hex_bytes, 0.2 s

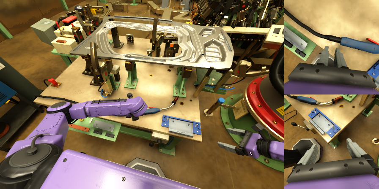R 424 570 157, -42 76 49, 75 0 66, 94. L -61 628 309, -19 95 25, 97 13 22, 22. Base. Head 14 53. Camera 706, 0 80 60, 100 0 0

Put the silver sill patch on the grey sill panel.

80080080080080080000086767A86289E7FA577C39800800800800800
